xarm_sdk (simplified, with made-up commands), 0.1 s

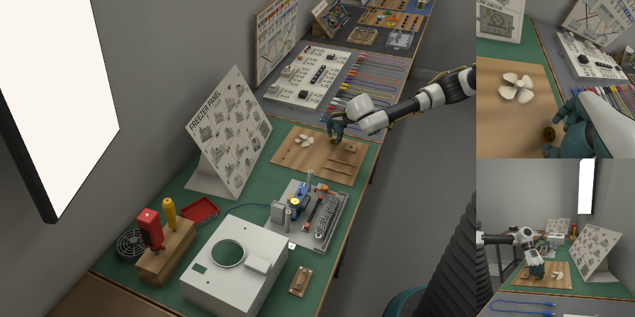R 308 -596 26, 0 1 -100, -1 -100 -1, 21, tips 15 21 124, 15 72 125, 6 43 74, -10 40 66, -21 39 60. Base. Camera 994 415 927, -22 -73 -64, -95 32 -3
arm.set_servo_cartesian([307.9, -596.1, 26.2, -179.5, 0.1, -0.6])
arm.set_gripper_position(187)
arm.move_thumb(14.8, 21.4, 124.0)
arm.move_index(15.4, 71.7, 125.5)
arm.move_middle(6.4, 43.4, 74.3)
arm.move_ring(-9.8, 40.0, 65.8)
arm.move_little(-21.4, 39.1, 59.7)
base.move(0.0, 0.0, 0.0)

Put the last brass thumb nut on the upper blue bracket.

arm.set_servo_cartesian([308.1, -596.2, 15.6, -179.7, 0.1, -0.3])
arm.set_gripper_position(189)
arm.move_thumb(14.9, 21.4, 123.9)
arm.move_index(14.5, 72.3, 125.4)
arm.move_middle(6.4, 43.4, 74.4)
arm.move_ring(-9.8, 39.9, 65.4)
arm.move_little(-21.3, 38.8, 59.1)
base.move(0.0, -0.1, 0.0)
